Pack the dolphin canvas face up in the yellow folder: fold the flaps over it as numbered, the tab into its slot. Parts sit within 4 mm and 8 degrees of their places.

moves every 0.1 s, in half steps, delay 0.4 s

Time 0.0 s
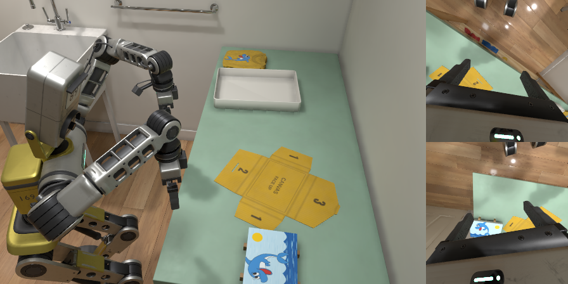C542 R473680404500600500478500598110e420647359 L460687490500600500478500597110e407645537

hold
B503500495
B512500483
B525499466
R503502497 L504502498 B536498451
B544498440
B548498434
B548497432
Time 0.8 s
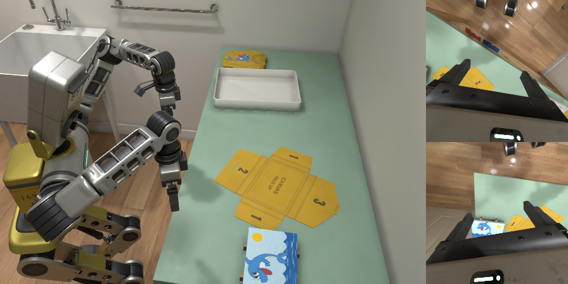C542 R475680400501600500483500599110e421647358 L466687486500600500483500598110e416645536

B546497436
B540497444
B531498456
B519499472
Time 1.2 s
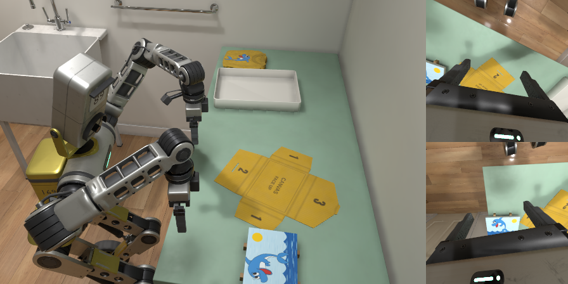C542 R483680383500600500502500600110e421647351 L492687469500600500502500600110e451645527

B508500489
R499498504 L497498503
hold
hold
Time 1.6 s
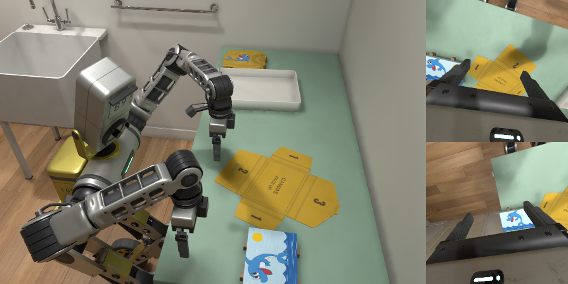C542 R487680369500600500516500599110e421647347 L507687453500600500516500599110e475645517

hold
hold
L514518511500506497500
L532538524498512496500
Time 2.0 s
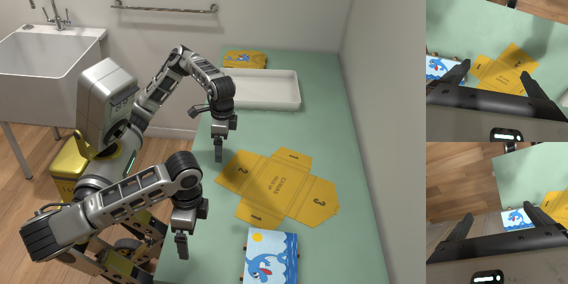C542 R486680369500600500516500599110e421647347 L506687453500600500516500599110e475645517

L548556537498514496500
L557564542498514496500
L558570543497516494500e520534538
L557572545497516494500
L557570545498514493500
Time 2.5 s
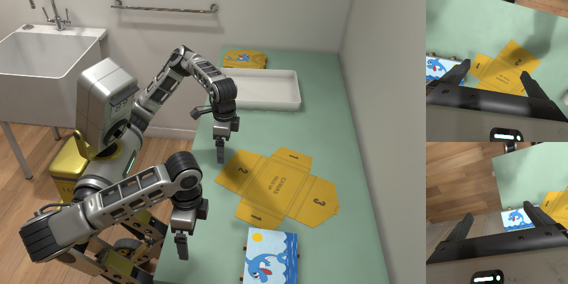C542 R486680369500600500516500599110e421647347 L511693457502600499521500598110e478649522

L558572543500514494500
L556576539498514496500
L552580535497514494500e516538521
L545584528498514493500
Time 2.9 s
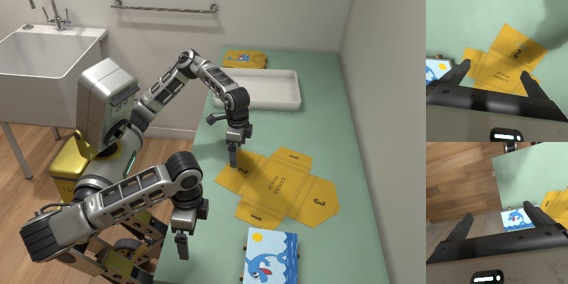C542 R486680369500600500516500599110e421647347 L524708466505600497532501595110e482657529

L536586520500514494500
L526580511498514496500
L517562505497512494500
L509534503498508496500
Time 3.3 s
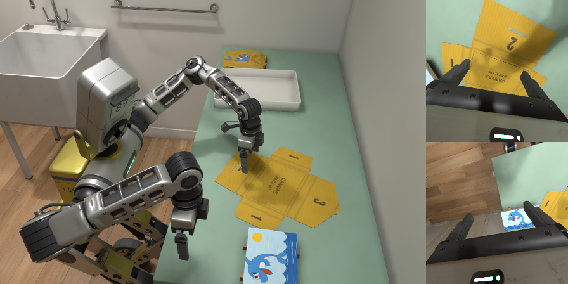C542 R487680369500600500516500599110e421647347 L536725474509599495542501591110e487666534

L503510500
hold
hold
hold
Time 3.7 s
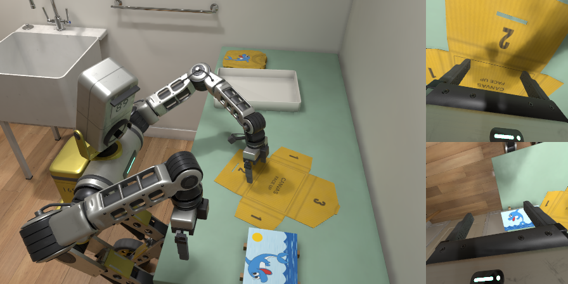C542 R486680369500600500516500599110e421647347 L541740477512599493551500586110e489673536

hold
L500512500
L500524500
L500526500
L497518500
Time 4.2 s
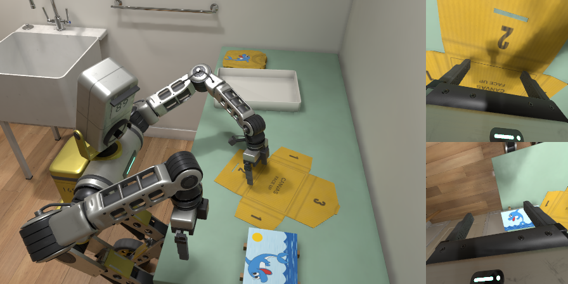C542 R486680369500600500516500599110e421647347 L541741476512599493552500586110e489673535

L483512498500496500500e496492502
L462512494501492501500
L435512494502492504500
L421512494502492504500
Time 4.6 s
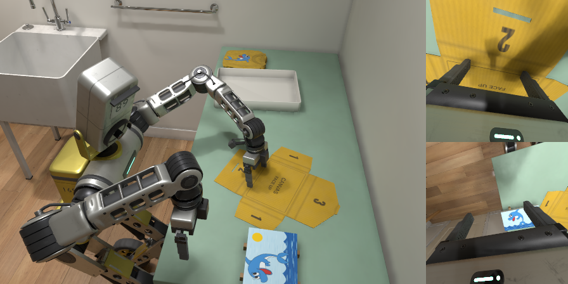C542 R486680369500600500516500599110e421647347 L541744476512599492552500586110e490675536

L415512494502492504500
L411512493502492504500
L411512493502490504500e483480509
L412512494502490504500
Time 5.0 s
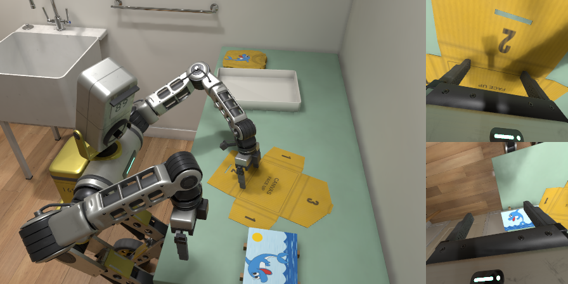C542 R486680369500600500516500599110e421647347 L530744475512599493547500588110e487671538

L412512494502492504500
L415512494502492504500
L429512494502492504500
L447512495502492504500e498486490
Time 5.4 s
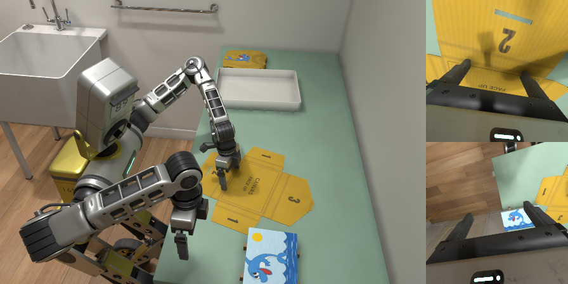C542 R486680369500600500516500599110e421647347 L512744473512599495540500591110e483667541

L469512498
hold
hold
hold
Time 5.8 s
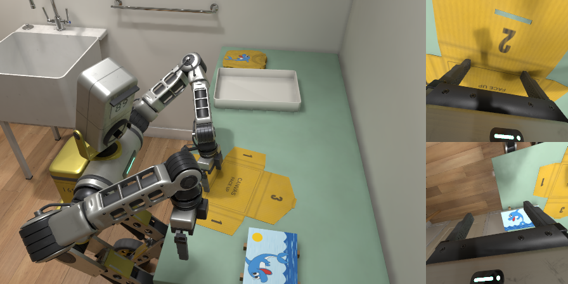C542 R486680369500600500516500599110e421647347 L497744472511599496535500594110e481664541

hold
R500500500501502499500
R499500499504504498500
R497500497506508497500e487500499
R498498496507512496500
R498498496511516494500e477500495
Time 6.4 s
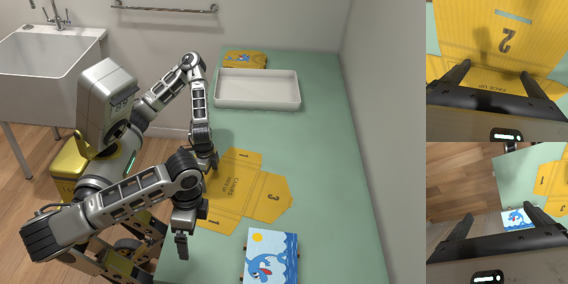C542 R486680369501600500516500599110e421647347 L496744472511599496534500594110e481663540

R497500494515518492500e471500492
R496500493517522491500e464504491
R494498492518524490500e463508490
R497496492524528489500e459510489
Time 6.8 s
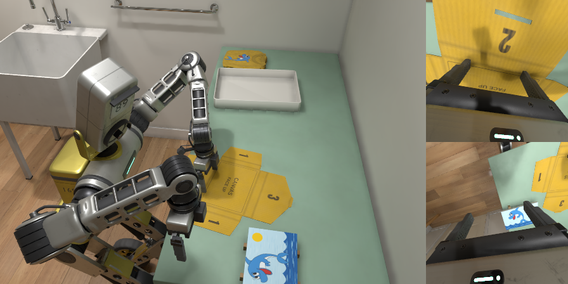C542 R486680368504600506525493597110e417647346 L496744472511599496534500594110e481663540

R497496492528530488500e457512487
R497496492531532488500e453516486
R498494490536536488500e451520485
R501494490541538489500e451524485
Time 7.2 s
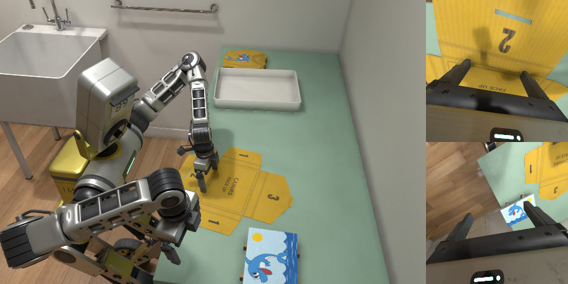C542 R485680367514597519541477588110e409648344 L496744472511599496534500594110e481663540

R504492490544538489500e451530485
R504488490549540489500e451534485
R505484489555540491500e453538483
R508484488559538492500e457544482
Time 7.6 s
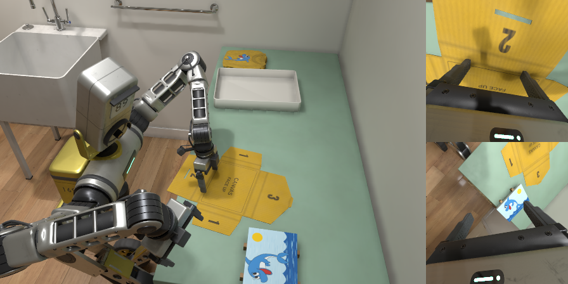C542 R484678365531587538558451565110e399653341 L496744472511599496534500594110e481663540

R512482487563538494500e460548481
R515480484566538496500e464552483
R515480481569534499500e470554483
R518482481574532501500e475558482
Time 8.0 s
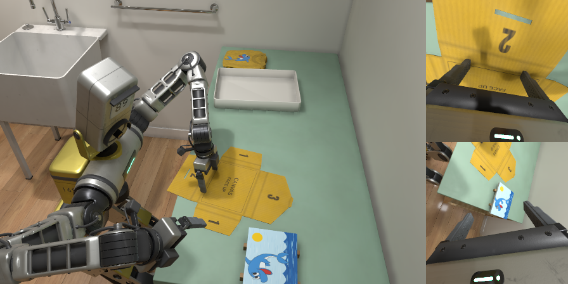C542 R485675362551564557566428521110e389661337 L496744472511599496534500594110e481663540

R522484479578530505500e482560481
R525488479580524509500e490558482
R528492479580520512500e498558482
R532498481580518514500e502558483
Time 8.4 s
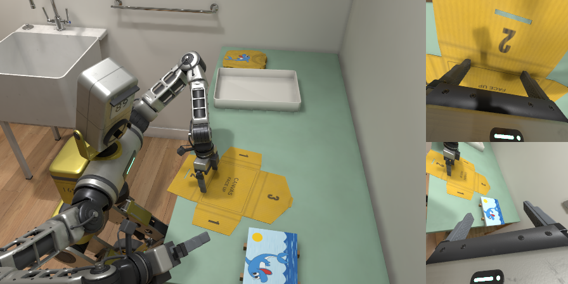C542 R489671358569529566563431464110e382673333 L496744472511599496534500594110e481663541

R533504485580512517500e509554484
R536512490579508522500e517548485
R541518497577506526500e522548485
R544524506574502529500e528544485
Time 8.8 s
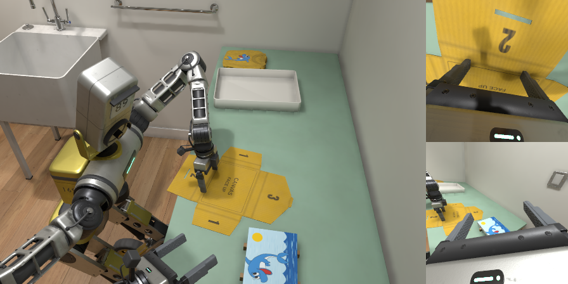C542 R495669354579495561557472423110e381686329 L496744472511599496534500594110e481663540

R544532514569500532500e529536486
R543538521565498533500e531528488
R542542528561496535500e535520489
R539548534555494538500e535516492 Le504506498
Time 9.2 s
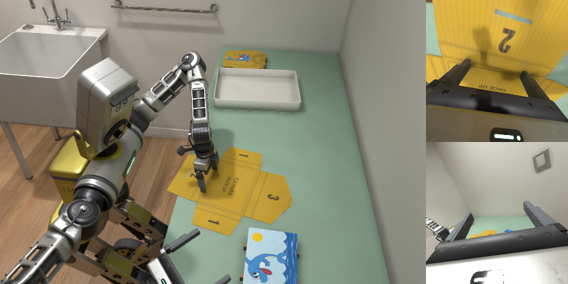C542 R503673353584477549554530421110e386696326 L496744472511599496534500594110e481663540

R535550541551494539500e534510493
R530550544545496540500e534506493
R526556546541496541500
R520556546537496540500
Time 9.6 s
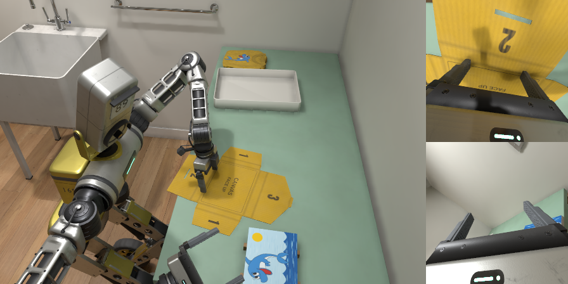C542 R512682359589479541541574448110e393701324 L496744472511599496534500594110e481663541

R514554546531496540500
R508554544525498537500
R504552539521498536500e524490498
R500550538519500535500e523490499
